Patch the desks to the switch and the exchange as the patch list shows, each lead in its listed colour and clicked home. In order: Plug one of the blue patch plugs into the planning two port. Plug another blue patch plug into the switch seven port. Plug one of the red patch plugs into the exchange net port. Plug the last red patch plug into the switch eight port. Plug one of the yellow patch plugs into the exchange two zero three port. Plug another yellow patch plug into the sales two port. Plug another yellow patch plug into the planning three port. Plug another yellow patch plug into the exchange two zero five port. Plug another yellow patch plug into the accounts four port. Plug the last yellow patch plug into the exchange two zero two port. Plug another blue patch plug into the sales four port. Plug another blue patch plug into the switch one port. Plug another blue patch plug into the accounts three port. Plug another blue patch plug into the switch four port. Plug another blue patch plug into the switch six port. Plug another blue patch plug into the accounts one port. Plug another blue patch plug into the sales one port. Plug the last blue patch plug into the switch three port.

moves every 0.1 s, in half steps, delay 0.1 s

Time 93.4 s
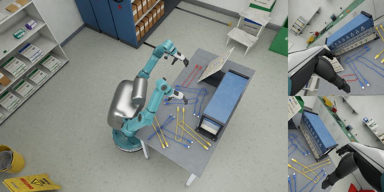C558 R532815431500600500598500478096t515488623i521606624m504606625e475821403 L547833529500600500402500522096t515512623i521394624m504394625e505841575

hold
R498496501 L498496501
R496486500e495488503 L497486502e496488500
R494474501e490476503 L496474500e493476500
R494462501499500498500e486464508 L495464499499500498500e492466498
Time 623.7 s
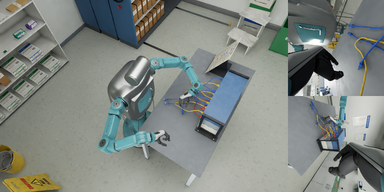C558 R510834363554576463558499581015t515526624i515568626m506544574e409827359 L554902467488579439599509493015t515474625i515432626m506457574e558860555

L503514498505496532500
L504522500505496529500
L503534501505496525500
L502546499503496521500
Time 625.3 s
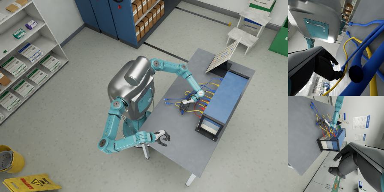C558 R509834363554576463558499581015t515526624i515568626m506544574e409827359 L554924467469575442593538500015t515474625i515432626m506457574e554872544

L500514500
hold
hold
hold
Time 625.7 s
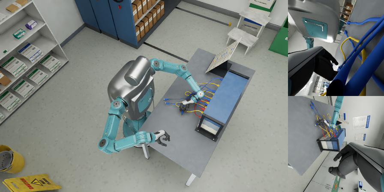C558 R509834363554576463558499581015t515526624i515568626m506544574e409827359 L554926467470576442593537500014t514474625i515432626m506457574e554872544

hold
L504500500500512500500t501500500
L506502499500524500500
L507502496501530502500t502500500
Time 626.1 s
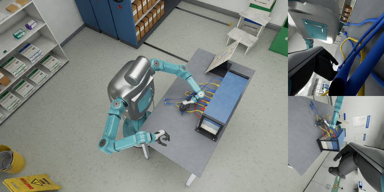C558 R509834363554576463558499581015t515526624i515568626m506544574e409827359 L555926467465575444593537493014t515473624i515432626m506457574e555872540

L505502497501528502500
L502502496500518500500t502502500
hold
hold
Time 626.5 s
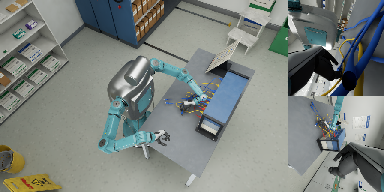C558 R509834364554576463558499582015t515526624i515568626m506544574e409827359 L555926467458575449591538481013t514473624i515432626m506457574e555872532

hold
hold
L503502494t501500501i500504500
L504504491t501497501i500506500
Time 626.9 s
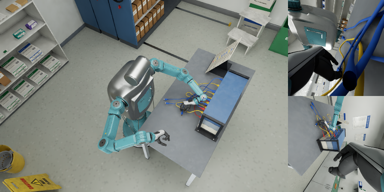C558 R509834364554576463558499582015t515526624i515568626m506544574e409827359 L555926467458576450591538481012t515472624i515433626m506457574e556872531

L504504491502500499500
L502506492t501497501i501506500
Lt501496500i501506500
Lt502496500i501506500
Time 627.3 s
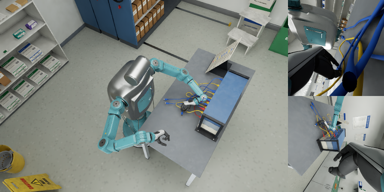C558 R509834364554576463558499582015t515526624i515568626m506544574e409827359 L556927467459576450591537481004t514467624i516440626m506457574e555872530

Lt502495500i500500499
Lt501496500
Lt501496500
Lt501496500
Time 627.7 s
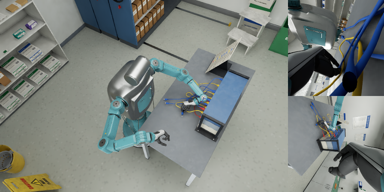C558 R509834364554576463558499581015t515526624i515568626m506544574e409827359 L555927467459576450591537481000t515462624i516440625m506456574e555872530

Lt500496500i499498500
Lt500496500
Lt500495500
hold
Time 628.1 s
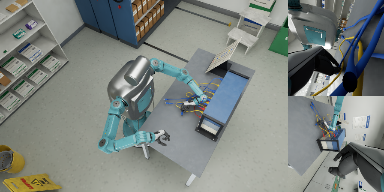C558 R509834364554576463558499581015t515526624i515568626m506544574e409827359 L555927466459576450591537481000t515458625i515438625m506456574e555872530

L501500495t501494498i501506499m500500499
Lm500500498
L501502495m500500497
Lt500496498
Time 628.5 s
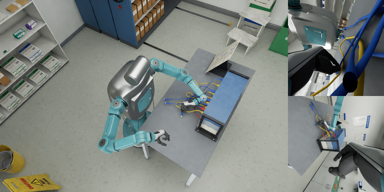C558 R509833364554576463558499582015t515526624i515568626m506544574e409827359 L555927466459576450591537481000t515454623i516441625m506456572e555872530

L502502496m500500498
hold
Lt500499500i500502500
Lt500501500i500499500m500500501
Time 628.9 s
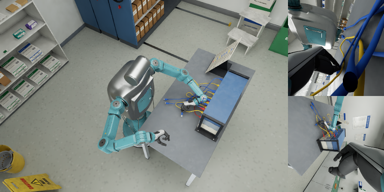C558 R509833364554576463558499582015t515526624i515568626m506544574e409827359 L555927466459576450591537481000t515453623i516442625m506456571e555872530

Lt500502500i500498500
Lt501503500i500497500
Lt500504501i499496500
Lt500504501i499496500
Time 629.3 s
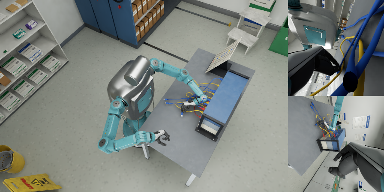C558 R509833364554576463558499582015t515526624i515568626m506544574e409827359 L555927466459576450591537481000t515455623i516440625m506456572e555872530

Lt500515501i500491500m500500501
Lt500516501i500490501m500500502
hold
Lt500510501i499497501
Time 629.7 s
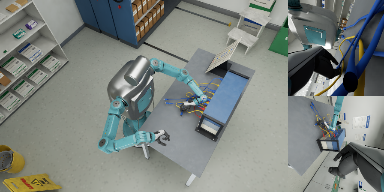C558 R509833364554576463558499582015t515526624i515568626m506544574e409827359 L555927466459576450591537481009t515467623i516430625m506456573e555872530

Lt500509501i499501500m500500501
Lt501509501i500504500
Lt501510501
hold
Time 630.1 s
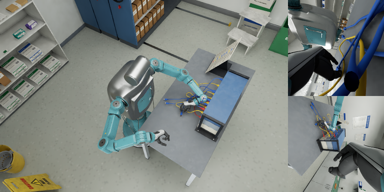C558 R509833364554576463558499582015t515526624i515568626m506544574e409827359 L555926466459576450591537481011t514470623i515432626m506456574e555872530

Lt502510502
hold
L503492498t503510502
L503470498e510482513
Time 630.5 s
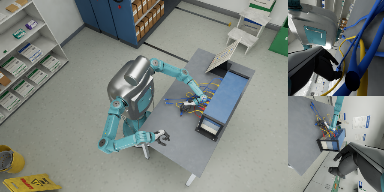C558 R509834364554576463558499581015t515526624i515568626m506544574e409827359 L555926466459576450591537481016t515475624i516433626m506456574e556872530

L503452498e514476520
L501450502501500502500t499497500e512480521
L499464503t499494500
L501482502t499493499
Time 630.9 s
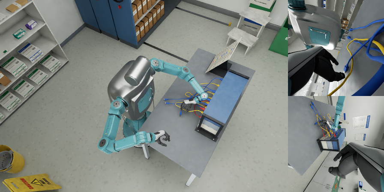C558 R509834363554576463558499581015t515526624i515568626m506544574e409827359 L556916465459576450591537481018t516478625i516433626m506456574e558867534

hold
hold
hold
hold
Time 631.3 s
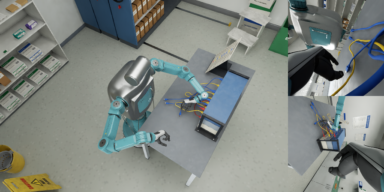C558 R510834363554576463558499581015t515526624i515568626m506544574e409827359 L556916466458576450591538481014t516473624i516433626m506456574e558867535

hold
L499502503
L498502504
hold
L500500500
hold
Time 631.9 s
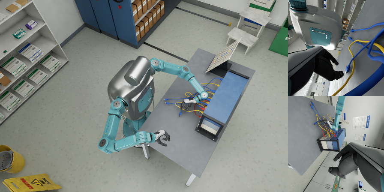C558 R510834363554576463558499581015t515526624i515568626m506544574e409827359 L555916466458576450591538481014t516473624i516433626m506456574e558867535

L500498500500500500500
L497482502498492497500
L495462503497484495500
L492452507496478493500
L491452505493478492500
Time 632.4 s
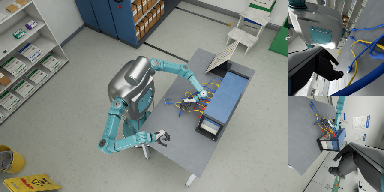C558 R510834363554576463558499582015t515526624i515568626m506544574e409827359 L555911466465576446593535488014t516474624i516433626m506456574e558865545

L493458504493486483500
L494466501494498473500
L496480500495504468500
L496490500496506465500e504474523
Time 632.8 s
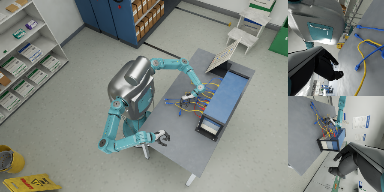C558 R510834363554576463558499582015t515526624i515568626m506544574e409827359 L554903467481578440598520494014t516473624i516433626m506456574e558861554

L496494500495506464500
L496494500497506463500
L493492504498506464500
L491484508500506463500
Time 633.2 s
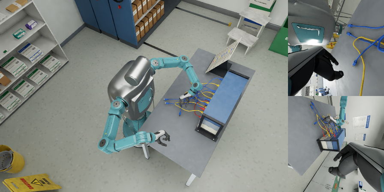C558 R510834363554576463558499581015t515526624i515568626m506544574e409827359 L554901467500579439599492490014t516474624i516433626m506456574e558856558

L485468522500504468500
L479450535500504477500
L478438550502502487500
L478434559
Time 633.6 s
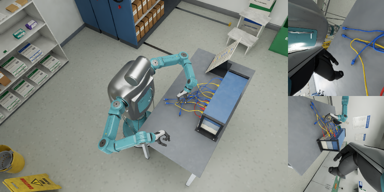C558 R510834363554576463558499582015t515526624i515568626m506544574e409827359 L551893472514578438595472487014t516474624i516433626m506456574e556849566

L482440561500502500500
L486450561
L488458560
L491462556
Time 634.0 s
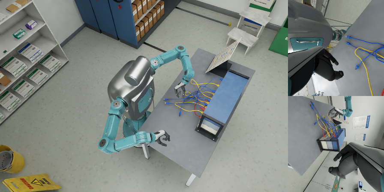C558 R510834363554576463558499582015t515526624i515568626m506544574e409827359 L547881485515577439595471486014t516474624i516433626m506456574e550840579

L495474535
L498490513
hold
hold
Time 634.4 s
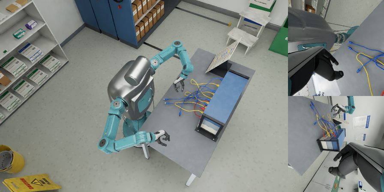C558 R509834363554576463558499581015t515526624i515568626m506544574e409827359 L546877492515577438595471486014t516474624i516433626m506456574e547837583

L500472500
L500442500
L499420498
L498410497e517484481
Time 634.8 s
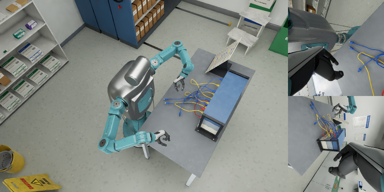C558 R509834363554576463558499581015t515526624i515568626m506544574e409827359 L546869492515578439595471486014t516474624i516433626m506456574e549836581

L497400495
L492396491500500504500
L484402479502502511500
L478424466502504515500
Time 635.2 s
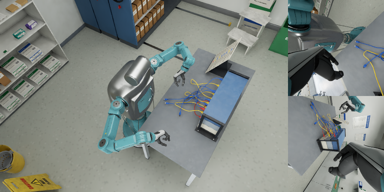C558 R509834363554576463558499581015t515526624i515568626m506544574e409827359 L545847490513578439595473486014t516474624i516433626m506456574e555833573

L478488453504506519500
L482552444506506522500
L490588443506504519500e515538466
L501598449504504514500e509540472
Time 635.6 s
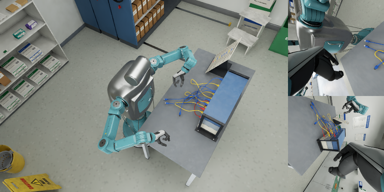C558 R509834363553576463558499581015t515526624i515568626m506544574e409827359 L540849480499581442597487481014t516474624i516433626m506456574e561837562

L507602457503502510500e505544476
L509602463503502510500e502546476
L512604468502502508500e499544478
L514604471501502506500
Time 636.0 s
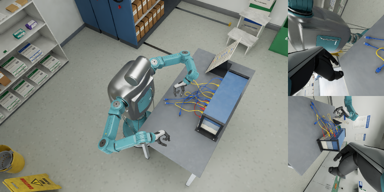C558 R509834363554576463558499581015t515526624i515568626m506544574e409827359 L541870471491582444598496479014t516474624i516433626m506456574e561847556

L514606476502502503500
L515606478502500503500
L516602479
L514596485501500502500e494534481
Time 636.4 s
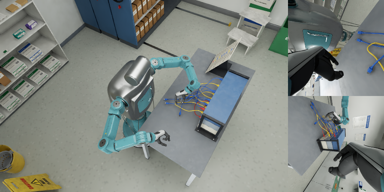C558 R510834363553576463558499581015t515526624i515568626m506544574e409827359 L544893466487583445597500478014t516474624i516433626m506456574e560857551

L514586488
L513576490
L511566491
L508554493
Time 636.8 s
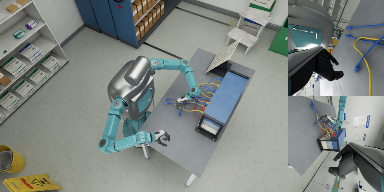C558 R510834363553576463558499581015t515526624i515568626m506544574e409827359 L547911463486583445597501477014t516474624i516433626m506456574e558863547

L505532497
hold
hold
hold
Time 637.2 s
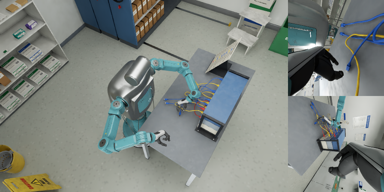C558 R510834363554576463558499581015t515526624i515568626m506544574e409827359 L548916463487583445597501477014t516474624i516433626m506456574e558865546

hold
hold
L502498499
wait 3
L500516500i500502499
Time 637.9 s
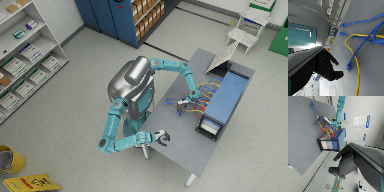C558 R510834363554576463558499581015t515526624i515568626m506544574e409827359 L548916463487583445597500478014t516474624i516433626m506456574e558865546

L501532502t500496499i500507498m500500499
L499538503t499499500i499502500m500500501
L499534503t500497500i500503500m500501500
L500528500t500491498i501508498m500500498
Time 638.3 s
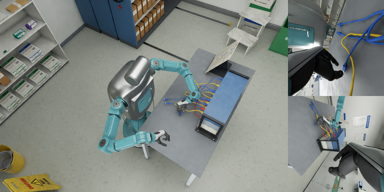C558 R510834363554576463558499581015t515526624i515568626m506544574e409827359 L548922463487583446597501477010t515472624i515436625m506456574e556868546

L500524500499500498500t500500501i500499500m499500500
L501522502m500500501
L501518502i499493501
L500510500t500503500i499496501
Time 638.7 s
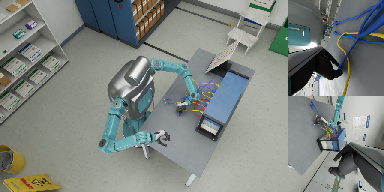C558 R510834363554576463558499581015t515526624i515568626m506544574e409827359 L548927463487583445597500477009t515471625i516437625m506457574e555870545

Lt500501500i500499501
hold
hold
Li500499500
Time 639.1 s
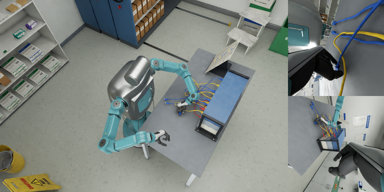C558 R509834363554576463558499582015t515526624i515568626m506544574e409827359 L548928463487583445597500477011t515472625i515435626m506457575e555870545

hold
hold
hold
hold
